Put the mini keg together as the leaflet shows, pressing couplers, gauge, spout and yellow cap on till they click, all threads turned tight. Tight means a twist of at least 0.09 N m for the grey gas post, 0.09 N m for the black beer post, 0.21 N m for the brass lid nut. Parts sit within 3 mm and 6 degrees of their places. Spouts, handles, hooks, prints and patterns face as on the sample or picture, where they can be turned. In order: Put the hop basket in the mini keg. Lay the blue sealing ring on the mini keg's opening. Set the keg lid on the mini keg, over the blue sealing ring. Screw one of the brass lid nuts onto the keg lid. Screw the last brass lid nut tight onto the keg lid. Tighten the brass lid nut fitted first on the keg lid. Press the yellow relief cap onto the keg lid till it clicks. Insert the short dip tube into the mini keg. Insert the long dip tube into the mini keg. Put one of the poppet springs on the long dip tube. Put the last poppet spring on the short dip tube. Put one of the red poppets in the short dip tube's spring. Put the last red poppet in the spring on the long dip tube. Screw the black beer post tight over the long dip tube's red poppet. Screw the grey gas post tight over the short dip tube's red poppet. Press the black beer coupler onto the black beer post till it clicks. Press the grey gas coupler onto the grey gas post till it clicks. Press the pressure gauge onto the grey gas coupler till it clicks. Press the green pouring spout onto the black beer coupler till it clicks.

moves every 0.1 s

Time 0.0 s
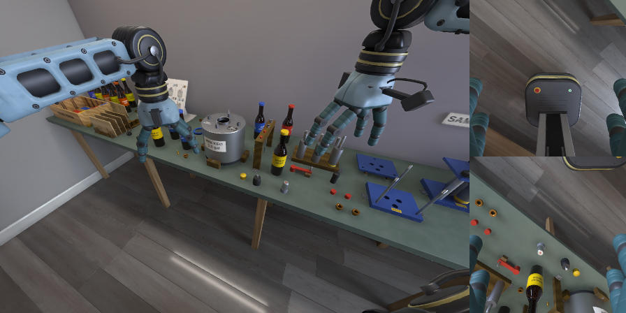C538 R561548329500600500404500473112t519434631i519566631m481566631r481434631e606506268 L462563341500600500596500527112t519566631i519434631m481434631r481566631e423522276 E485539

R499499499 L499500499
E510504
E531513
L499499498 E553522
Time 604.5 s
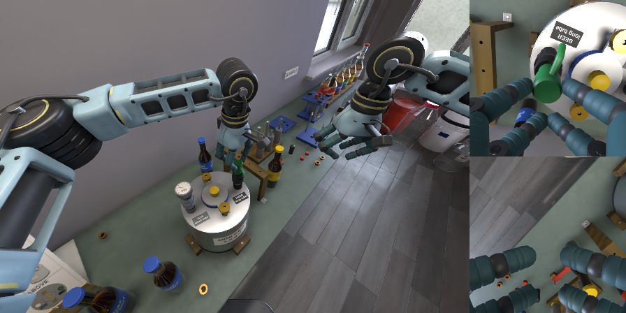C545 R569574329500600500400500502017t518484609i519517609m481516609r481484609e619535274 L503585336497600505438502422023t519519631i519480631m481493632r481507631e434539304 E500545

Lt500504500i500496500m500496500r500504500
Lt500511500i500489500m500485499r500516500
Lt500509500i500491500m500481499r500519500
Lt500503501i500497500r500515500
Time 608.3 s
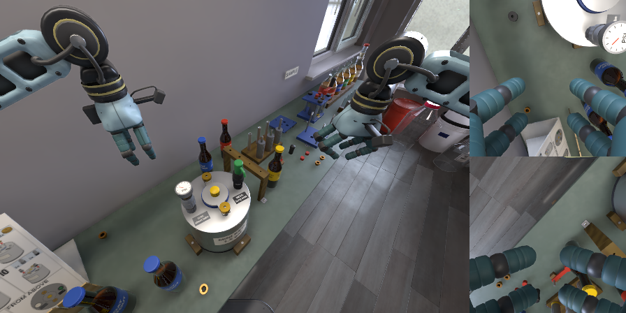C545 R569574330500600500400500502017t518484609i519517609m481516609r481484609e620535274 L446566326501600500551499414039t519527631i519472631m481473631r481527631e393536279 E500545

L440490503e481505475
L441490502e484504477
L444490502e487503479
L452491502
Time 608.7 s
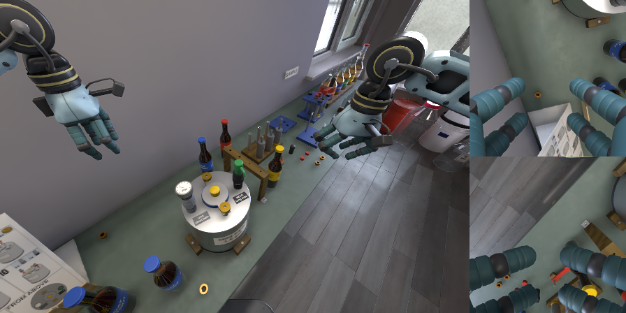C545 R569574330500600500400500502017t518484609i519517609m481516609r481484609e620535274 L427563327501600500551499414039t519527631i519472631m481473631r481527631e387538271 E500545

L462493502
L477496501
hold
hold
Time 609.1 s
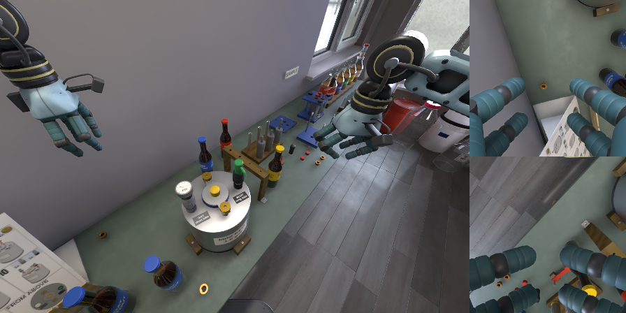C545 R569574330500600500400500502017t518484609i519517609m481516609r481484609e620535274 L419561328500600500551499414039t519527631i519472631m481473631r481527631e385539268 E500545

hold
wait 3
L502499499
hold
hold
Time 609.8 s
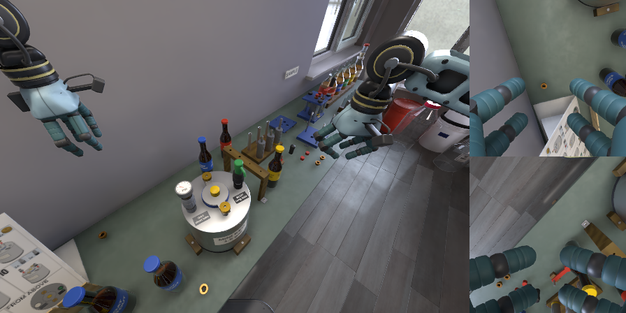C545 R569574330500600500400500502017t518484609i519517609m481516609r481484609e620535274 L419561328500600500551500414039t519527631i519472631m481473631r481527631e385539268 E500545

hold
hold
Rt500489502i500510502m500510502r500490502 Lt500511500i500490500m500489500r500511500
Rt500480509i500521511m500522511r500478511
Rt500482509
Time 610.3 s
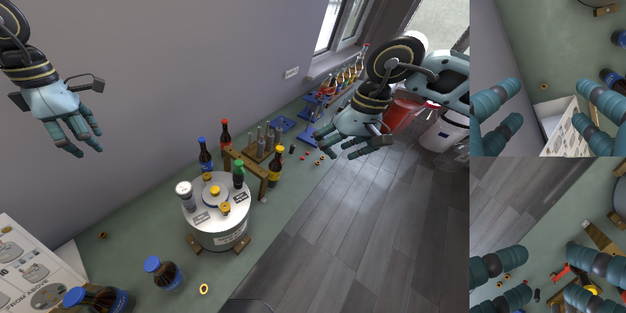C545 R569574330500600500400500502035t519474613i519525612m481525613r481475612e620535274 L419561328500600500551500414053t519535631i519466632m481466631r481534631e385539268 E500545

Rt500488507
Ri500506503
Rm500502501r500498501
hold
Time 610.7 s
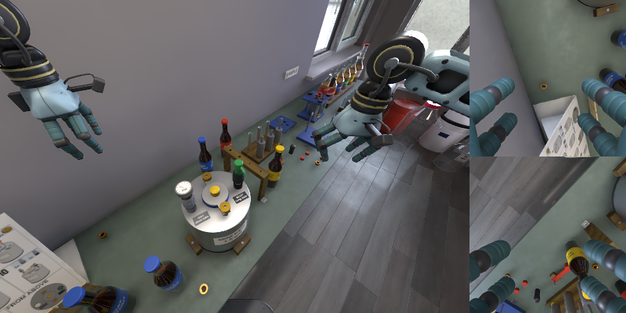C545 R569574330500600500400500502059t519462620i519538620m481538620r481462620e620535274 L419561328500600500551500414059t519538631i519463631m481462631r481537631e385539268 E500545

hold
hold
hold
hold
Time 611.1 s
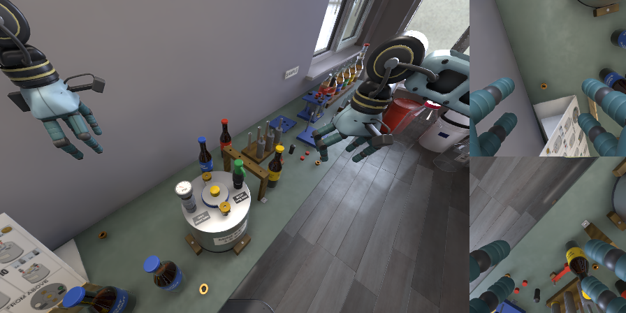C545 R569574330500600500400500502060t519462620i519538620m481538620r481462620e620535274 L419561328500600500551500414059t519538631i519463631m481462631r481538631e385539268 E500545

hold
hold
hold
hold
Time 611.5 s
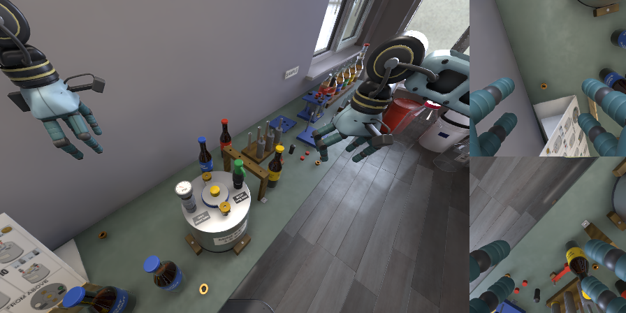C545 R569574330500600500400500502060t519462620i519538620m481538620r481462620e620535274 L419561328500600500551500414059t519538631i519463631m481462631r481538631e385539268 E500545

done
